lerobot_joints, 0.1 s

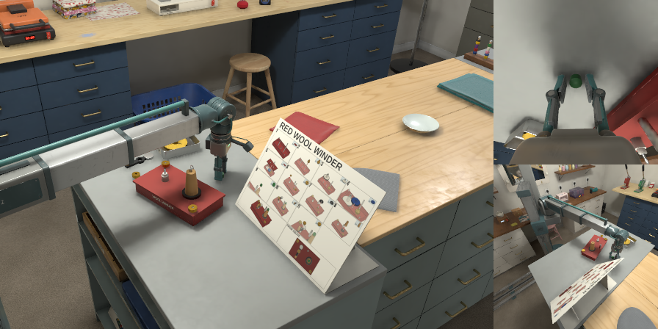R joints 62 90 203 203 0 -90 55, 455 -767 17, 0 0 -100, -89 46 0, 34. Torso joints 635. Base. Camera -911 -515 986, 80 -20 -56, -22 -98 4
{"j1.pos": 62.2, "j2.pos": 90.0, "j3.pos": 203.4, "j4.pos": 203.4, "j5.pos": 0.0, "j6.pos": -89.9, "j7.pos": 55.4, "grip.pos": 35, "t1.pos": 634.6, "forward.pos": 0.0, "left.pos": 0.0, "turn_left.pos": 0.0}

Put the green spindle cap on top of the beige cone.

{"j1.pos": 62.2, "j2.pos": 90.0, "j3.pos": 203.5, "j4.pos": 203.5, "j5.pos": 0.0, "j6.pos": -89.9, "j7.pos": 55.4, "grip.pos": 11, "t1.pos": 634.6, "forward.pos": 0.0, "left.pos": 0.0, "turn_left.pos": 0.0}
